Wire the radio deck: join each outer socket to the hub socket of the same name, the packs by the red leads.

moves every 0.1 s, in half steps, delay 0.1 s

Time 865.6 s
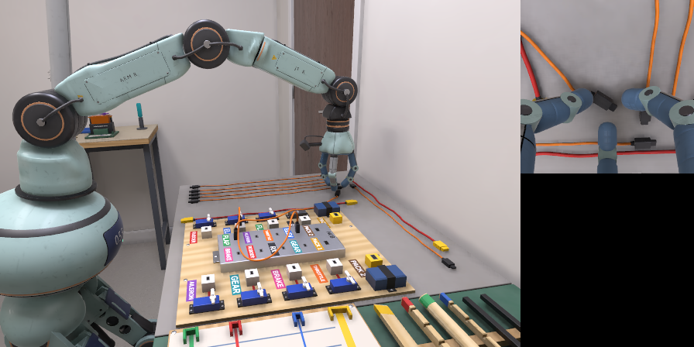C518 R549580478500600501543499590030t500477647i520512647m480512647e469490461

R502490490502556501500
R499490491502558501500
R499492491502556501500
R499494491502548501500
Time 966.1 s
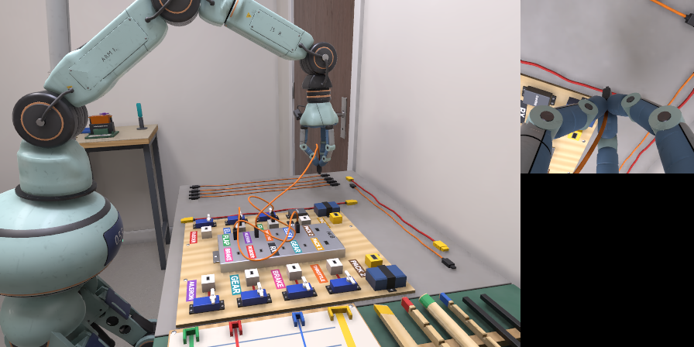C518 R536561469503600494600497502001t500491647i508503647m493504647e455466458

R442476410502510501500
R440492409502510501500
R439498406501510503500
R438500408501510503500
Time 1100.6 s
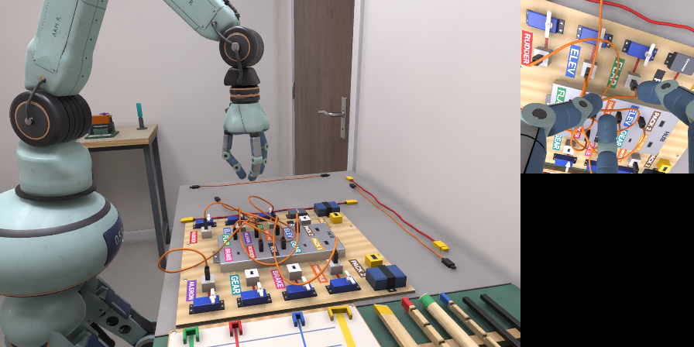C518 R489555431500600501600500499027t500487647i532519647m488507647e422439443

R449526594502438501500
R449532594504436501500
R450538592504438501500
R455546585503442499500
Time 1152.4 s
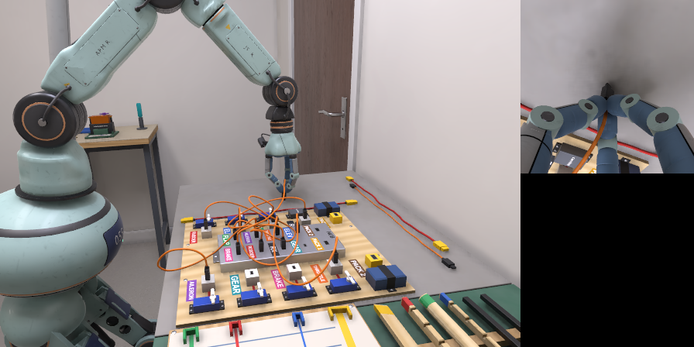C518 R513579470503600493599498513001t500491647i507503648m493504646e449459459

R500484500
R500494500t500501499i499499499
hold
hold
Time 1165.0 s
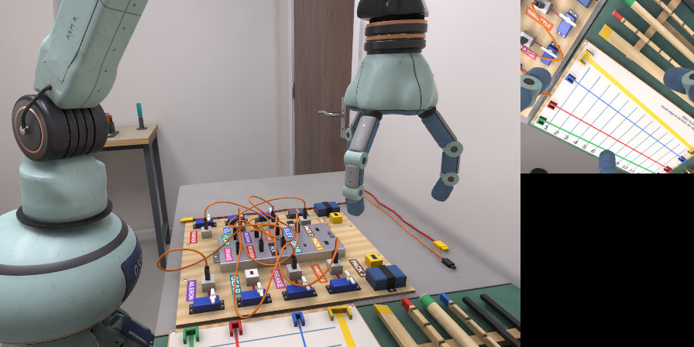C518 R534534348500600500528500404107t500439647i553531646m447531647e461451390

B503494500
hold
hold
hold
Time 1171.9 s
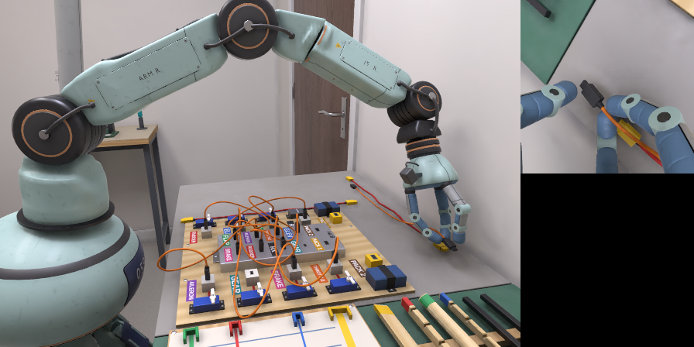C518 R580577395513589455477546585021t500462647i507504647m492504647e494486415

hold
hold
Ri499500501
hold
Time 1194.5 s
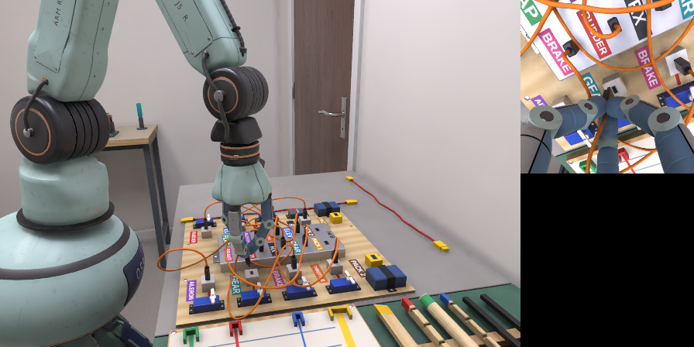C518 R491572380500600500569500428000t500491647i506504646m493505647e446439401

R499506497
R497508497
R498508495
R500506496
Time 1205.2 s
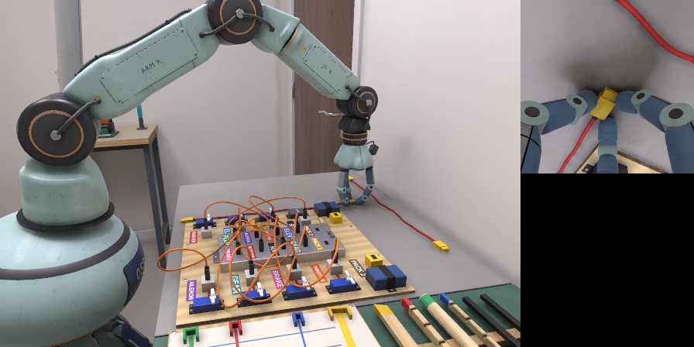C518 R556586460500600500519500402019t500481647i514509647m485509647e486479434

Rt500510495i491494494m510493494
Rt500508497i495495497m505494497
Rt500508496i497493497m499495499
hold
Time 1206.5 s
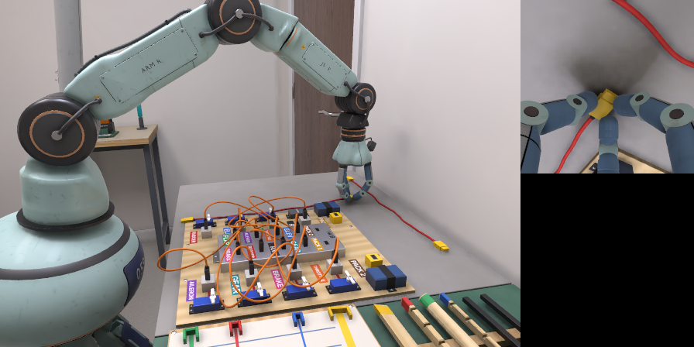C518 R555584464500600500522500402014t500483646i512507645m489508645e486479436

R500500500t500505498i494496497m505496497
Rt500501500
R500500504500498500500t500501500i491497495
R498500521500494500500t500504499i492496496m507498497
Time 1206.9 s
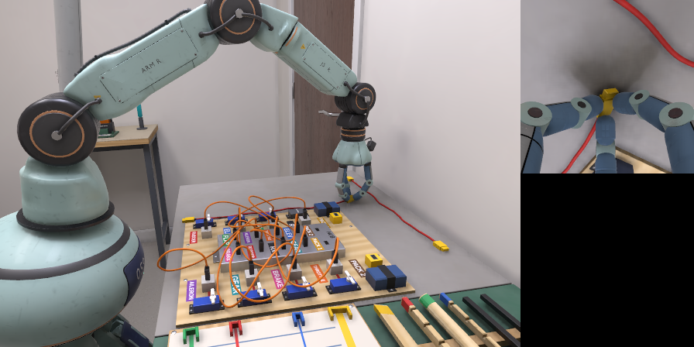C518 R555584464500600500522500402011t500487644i513507646m488505645e485478436

R494500541500490500500
R492500557500488500500
R491502565500486500500
R492502568500484500500
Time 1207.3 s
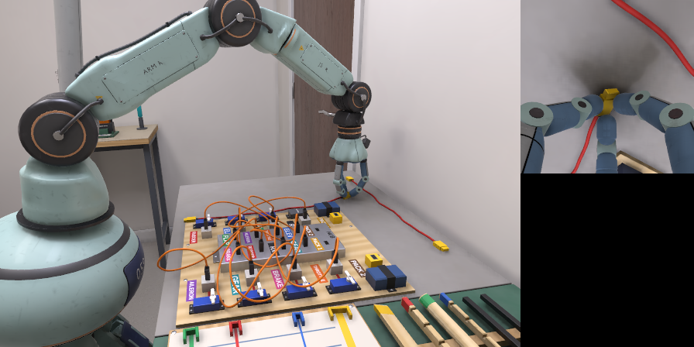C518 R554584471500600500528500404011t500487645i513508646m489506645e485480440

R492500568500484500500t500505498i491494495m507496497
R492500568501484498500t500504498i492495495m505497497
R490502567501484498500
R491502565502484501500
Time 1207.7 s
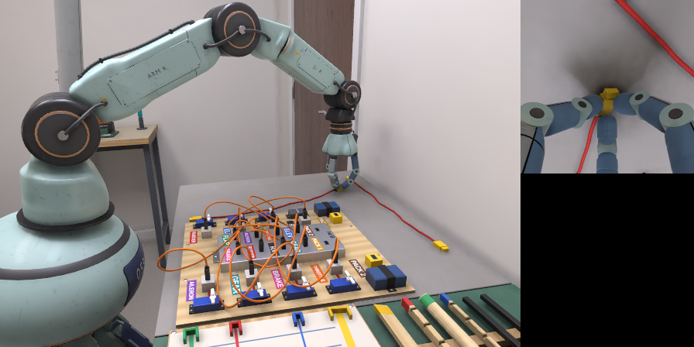C518 R552583486500600500539499408010t500487645i513508646m489506645e484484447

R492500568502484501500i493495496
R492500568500484500500
R494500564500486500500
R492504557500488500500
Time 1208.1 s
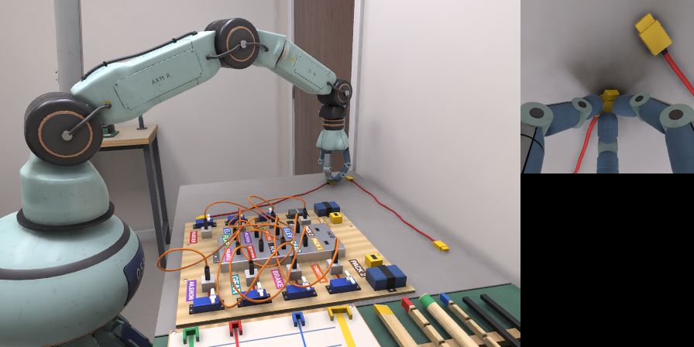C518 R550583501500600500550500414007t500487645i511509645m494504642e483491455

R494508543500490500500
R497506525
hold
R500500500503498499500t500501500i498498499m500500501
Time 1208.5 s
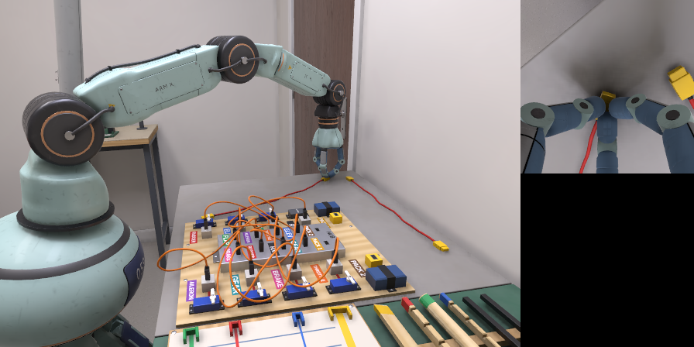C518 R549584510500600499556500417002t500490644i508505643m494503642e482498460

Rt500499501i500500501m498501502
R501500498500500500500t500499503i502501504m497502505
Rt500500503m498502504
Rt500501502i501500503m500501503
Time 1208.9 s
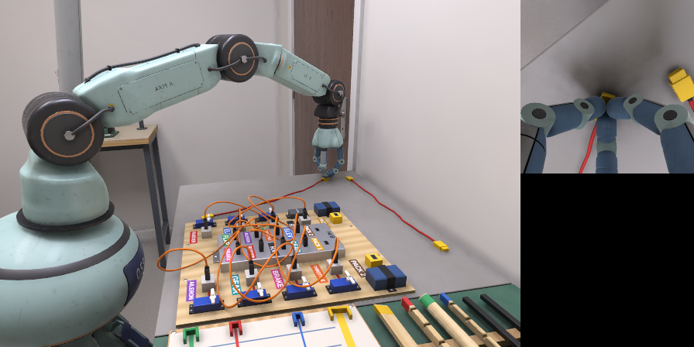C518 R549584510500600500557500418002t500489645i507504644m492504644e482497460

R500504500t500496499i503502500m497502500
Rt500496499i503502500
Rm497501500
Rt500496499i503502500m497501500
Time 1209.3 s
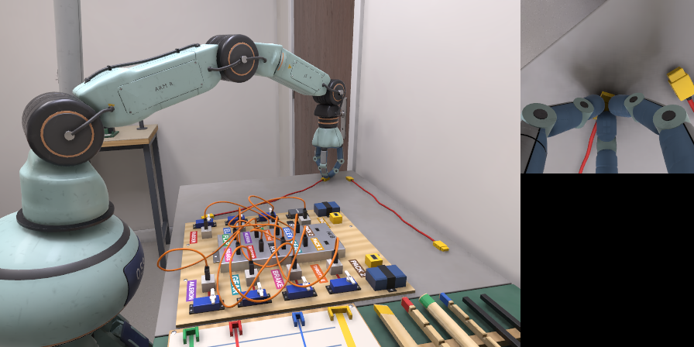C518 R549584510500600500557500418006t500487646i509505646m492504644e482497460

Rt500496499i503502500m497501500
Rt500496499i503502500m497501500
Rt500494500i502501499m497501500
Rt500493501i500500499m496502500
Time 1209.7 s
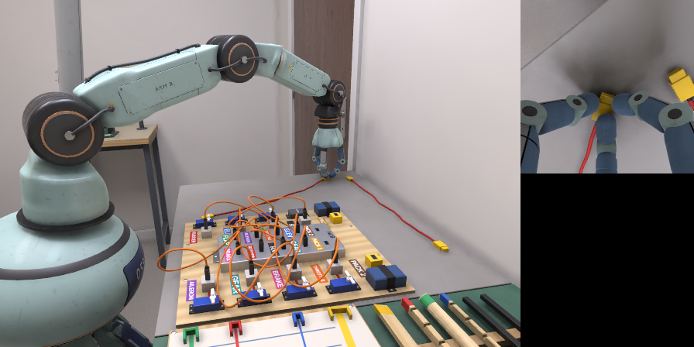C518 R549584510500600500557500418012t500483645i512507646m490505643e482498460

Rt500493501
Rt500492501m495503502
Rt500493501m496504503
Rt500492501m498503502
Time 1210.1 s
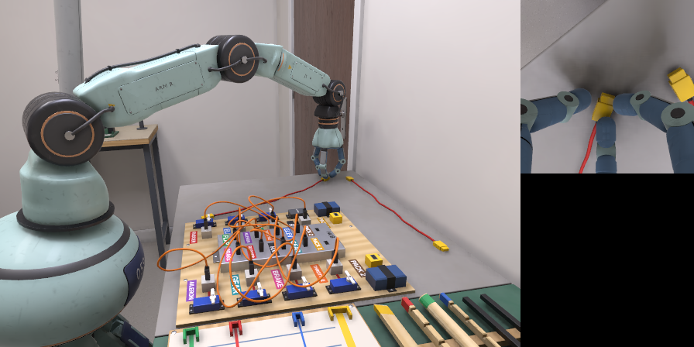C518 R549584510500600500557500418020t500474646i512507645m487506643e482498460

Rt500492501m499502502
Rm501501501
R500498500t500496500m501500502
R497474497500498500500m501499502
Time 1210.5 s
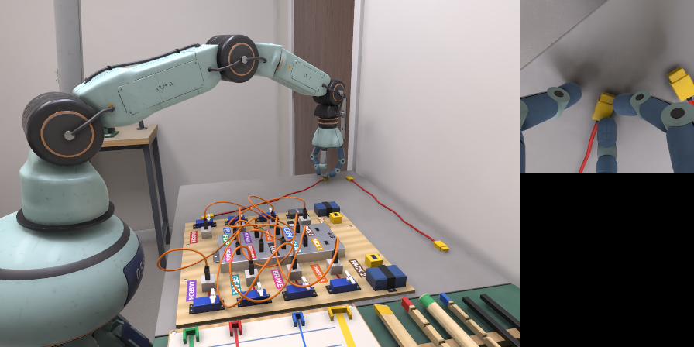C518 R549584510500600500557500418027t500465647i512507645m487507644e482498460

R490446492500494500500m501499501
R467430476500480500500t500499500i499499501
R442432457500466500500t500498500
R424452443499456502500t500498500
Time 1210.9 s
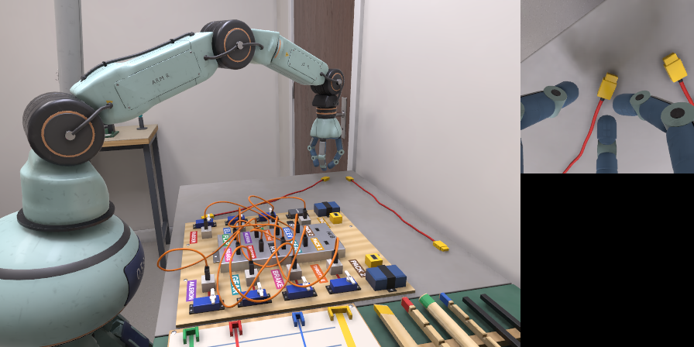C518 R545575507500600500563500422027t500463647i512507645m488507646e479487457

R415474438499452502500t500498500i500500501m500500501
R410488434499450502500i500500501
R410494434499448502500
R410498434497448503500
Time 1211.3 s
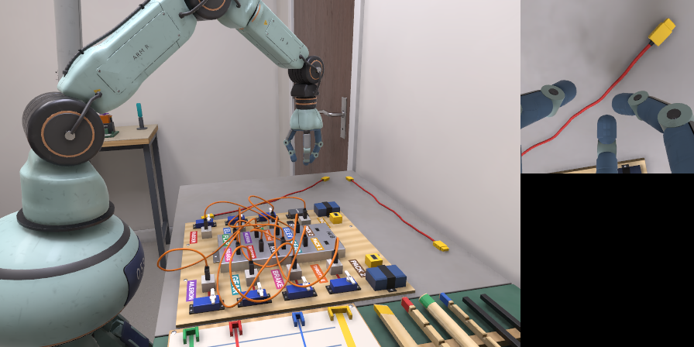C518 R528568494500600500585500448028t500461647i512507646m488507647e468463447

R410500434497448503500
R411500436499448502500
R410500434499448502500
R412500434499450504500
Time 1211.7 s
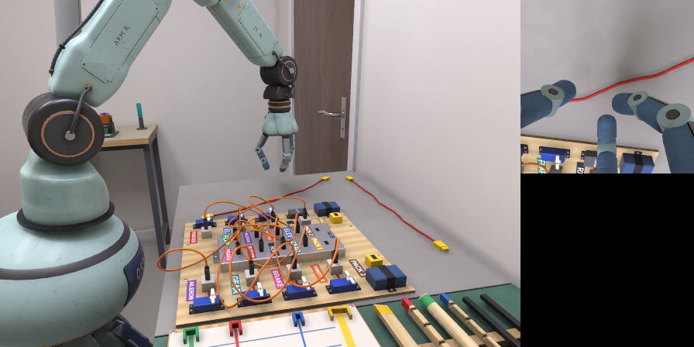C518 R508568480500600500599500485028t500461647i512507647m488507647e457450438

R412500434499450504500
R410500434499448502500
R410502434499448502500
R413512437499450504500
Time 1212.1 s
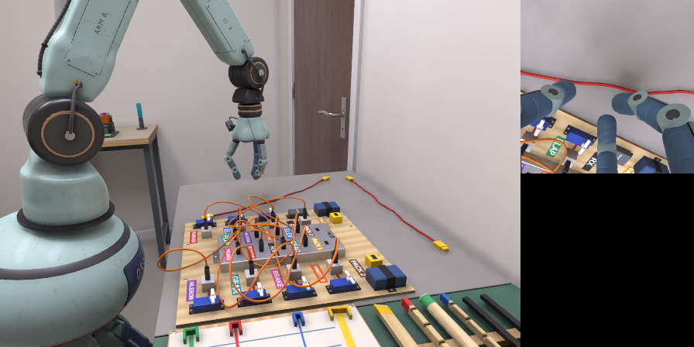C518 R489568465500600499597501524028t500461647i512507647m488507647e445441428

R418526441499454504500
R435538452499464502500
R455542467499474502500
R478528485499486502500
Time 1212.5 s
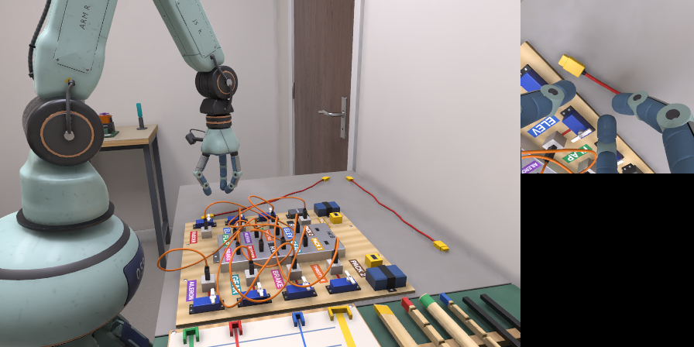C518 R473572453499600499585502552028t500461647i512507647m488507647e439437423

hold
hold
hold
R501518496499516502500
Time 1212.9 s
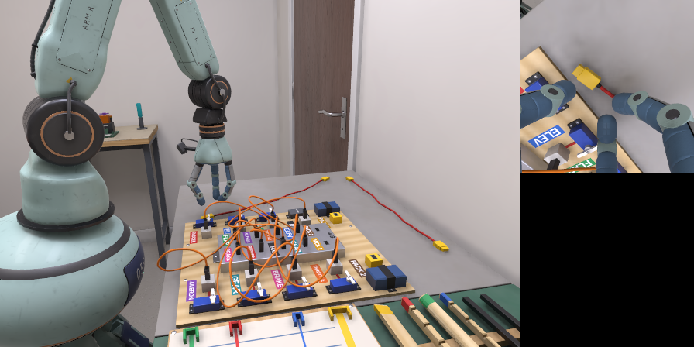C518 R469577450498600498580502560028t500461647i512507647m488507647e440438424

R500536494499528504500
R500538494499524502500
R499530497500514500500
R496526499500508500500
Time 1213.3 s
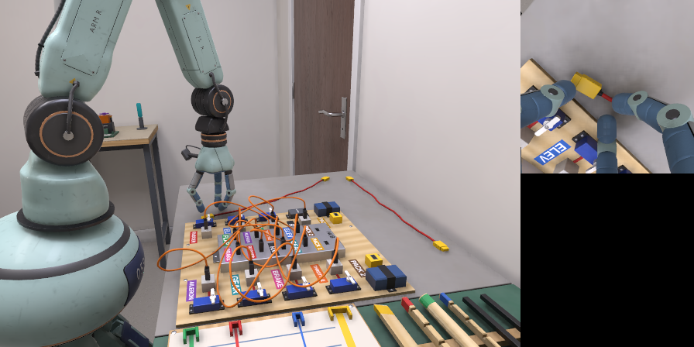C518 R469583449497600498588504548028t500461647i512507647m488507647e446441427

R498522499
hold
R502504501
hold
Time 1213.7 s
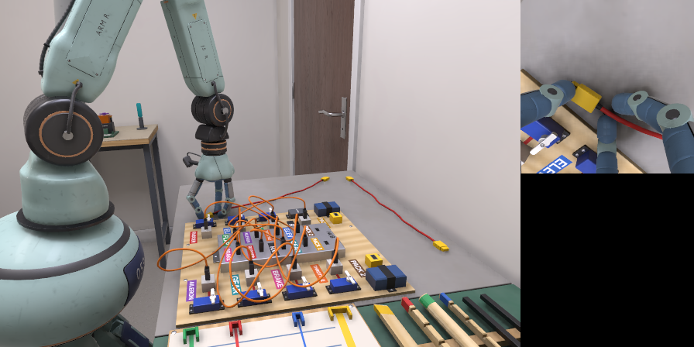C518 R469587449496600498589504545029t500460646i512507647m488507647e449443430

Rt500501500m501500500
Rt500502500i497498500m505498500
Rt500503500m508497499
Ri496498500m511496499
Rt500504501i496498500m510496499
Ri495498499m507496498
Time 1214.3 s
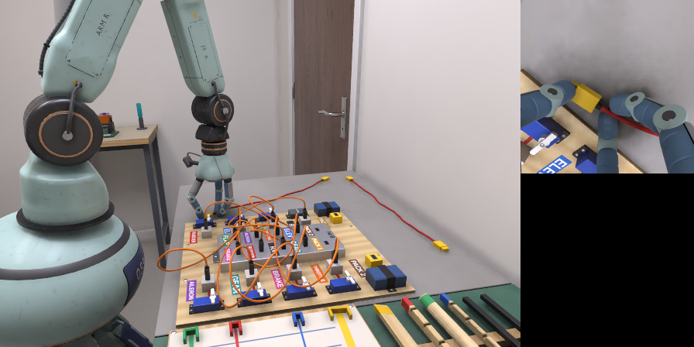C518 R469586449496600498589504545024t500461646i510505647m493505647e449443430

Ri494498498m505497497
Rt500504499i492499497m501499497
Rt500504498i491499495m496502498
Rt500504497m493503499
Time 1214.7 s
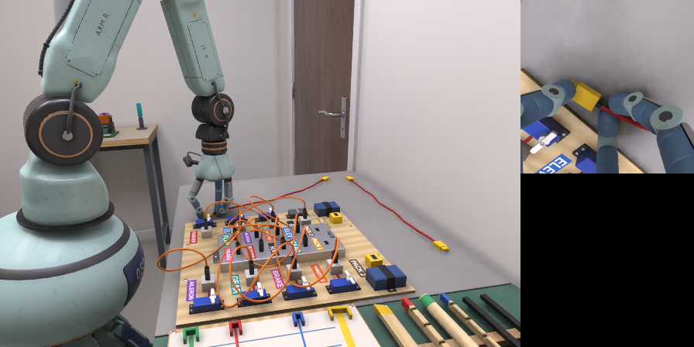C518 R469586449496600498589504545023t500461647i509505648m493504648e449443430

Ri497499497m494503498
Rt500503498i501499500m497502499
Rt500501500i503499501m501501500
Rt500500502i503499502m504499501
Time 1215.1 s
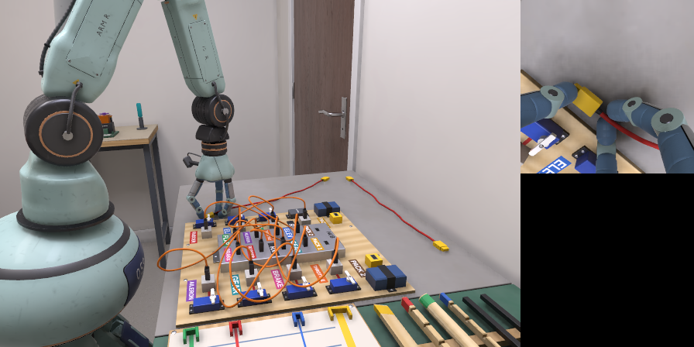C518 R469587449496600498589504545024t500463645i505505645m487507645e450443430

Rt500498503m510496500
R500500500500500500500t500497504m510496500
R502494501496498505500t500496503i501500500m510496499
R504488501493496512500t500496503m509495499
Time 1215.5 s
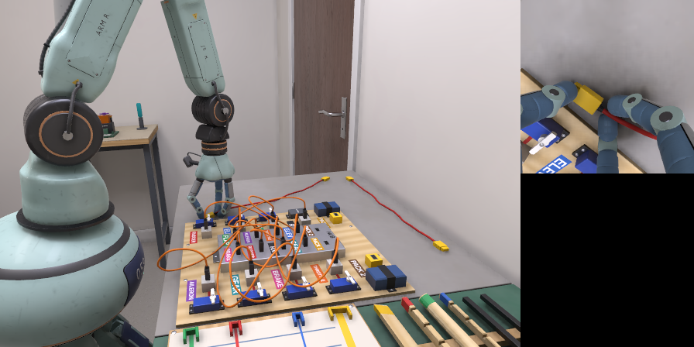C518 R469586449496600498589505545023t500462647i509504647m492506647e449443430

R506488502485494526500t500497500m502498499
R507488503478494539500t500500498m498499499
R509490506472492547500t500502498m496500499
R509490506474492548500t500502498
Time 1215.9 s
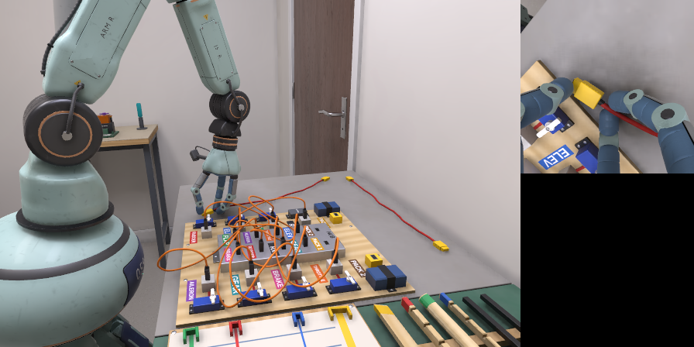C518 R470584449478597487585526546025t500458648i512503647m494505648e454446432

R507492505480494539500
R504496501484496530500
R502498501491498518500
hold
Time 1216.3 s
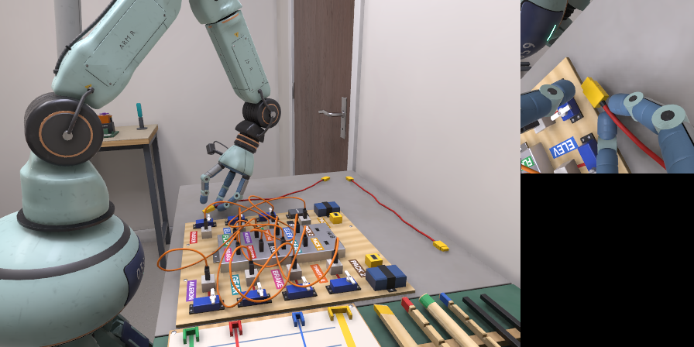C518 R470581450454584472572554544024t500460647i510505647m491505647e464456440

hold
hold
hold
hold
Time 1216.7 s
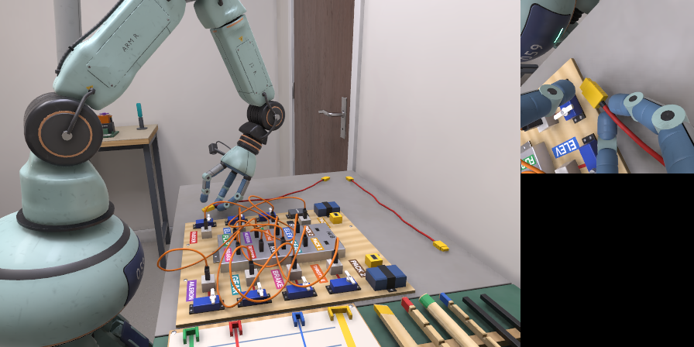C518 R470581450450581469569559543025t500460646i510505647m491505647e466458441

Rt500513500i497499500m502499499
Rt500513504
Rt500513504
Rt500516501
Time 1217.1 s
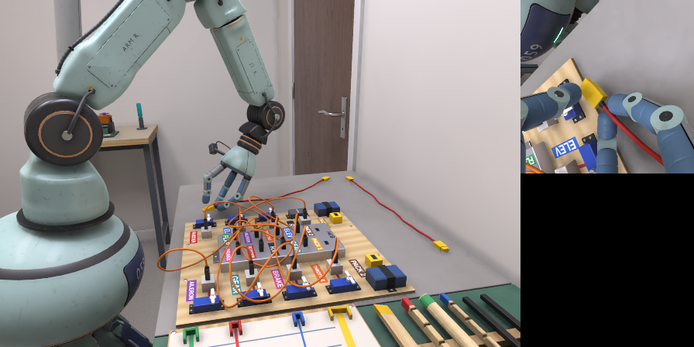C518 R470581450450581469569559543018t500469648i509504647m491505647e466457441

Rt500520497
hold
hold
Rt500507497
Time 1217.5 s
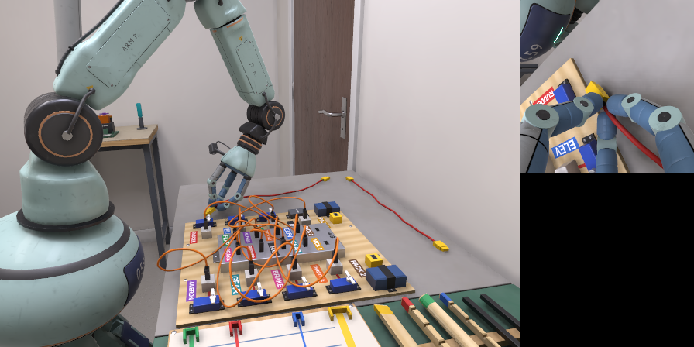C518 R470581450450581469569559543004t500489648i508504647m491505647e465457441

Rt500504498
Rt500502499
Rt500501500
hold
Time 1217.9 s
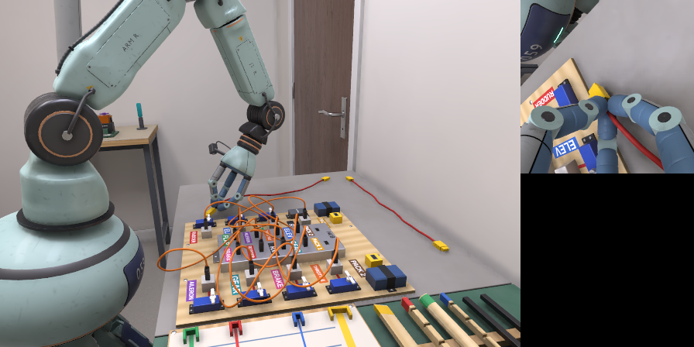C518 R470581450450581469569559543003t500492647i508505647m491505647e465457441

R500496500t500501500
R506470496501502496500
R517440490501502492500
R530418480503504486500
